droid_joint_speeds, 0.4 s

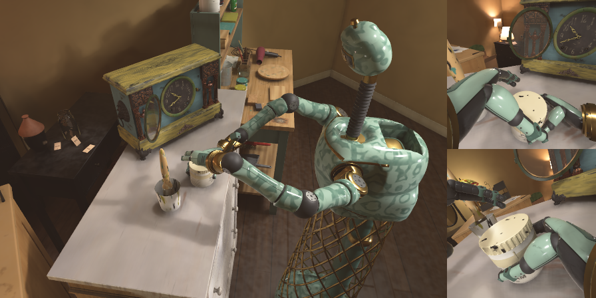R joints 123 -16 29 63 -51 14 107, 542 167 28, 8 94 -34, 100 -9 0, 74, tips 13 -5 104, 18 84 106, 3 80 106. L joints 118 47 86 63 122 59 -148, 529 176 106, 5 -71 -71, -100 -2 -5, 81, tips 13 16 101, 18 -94 101, 3 -95 103. Torso joints 838. Camera 351 907 760, 12 -76 -64, -99 -15 0

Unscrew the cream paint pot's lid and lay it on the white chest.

[0.13, -0.05, -0.11, 0.19, 0.24, 0.12, -0.08, 0.26, 0.000, 0.000, 0.000, 0.000, 0.000, 0.000, 0.000, 0.000, 0.000, -0.25, -0.16, 0.13, -0.33, 0.21, 0.11, -0.47, 0.00, 0.000, 0.000, 0.000, 0.000, 0.000, 0.000, 0.000, 0.000, 0.000, 0.000]
